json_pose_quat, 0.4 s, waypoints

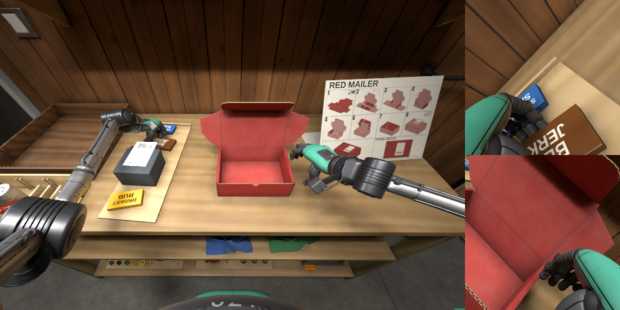R 451 -208 959, 28 9 -96, 91 28 30, 72, tips 15 3 125, 21 90 126, 4 90 125, -12 91 122, -28 92 108. L 656 302 884, 3 -1 -100, -97 25 -3, 56, tips 15 -10 125, 21 -81 126, 4 -82 125, -13 -81 122, -27 -81 109. Base. Head 0 45. Camera 97 0 1402, 68 0 -73, 0 -100 0
{"right": {"position": [0.451, -0.208, 0.959], "rotation": [0.086, 0.585, 0.797, 0.122], "gripper": 0.072, "thumb": [0.015, 0.003, 0.125], "index": [0.021, 0.090, 0.126], "middle": [0.004, 0.090, 0.125], "ring": [-0.012, 0.091, 0.122], "little": [-0.028, 0.092, 0.108]}, "left": {"position": [0.656, 0.302, 0.884], "rotation": [0.011, -0.613, 0.790, -0.013], "gripper": 0.056, "thumb": [0.015, -0.010, 0.125], "index": [0.021, -0.081, 0.126], "middle": [0.004, -0.082, 0.125], "ring": [-0.013, -0.081, 0.122], "little": [-0.027, -0.081, 0.109]}, "base": [0.000, 0.000, 0.000], "head": [-0.001, 0.785]}

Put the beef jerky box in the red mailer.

{"right": {"index": [0.021, 0.090, 0.125], "little": [-0.028, 0.092, 0.109]}, "left": {"position": [0.656, 0.302, 0.882], "rotation": [0.012, -0.613, 0.790, -0.014], "gripper": 0.038, "thumb": [0.015, -0.027, 0.122], "index": [0.021, -0.074, 0.125], "middle": [0.004, -0.076, 0.125], "ring": [-0.012, -0.079, 0.122], "little": [-0.027, -0.078, 0.109]}, "head": [-0.003, 0.785]}
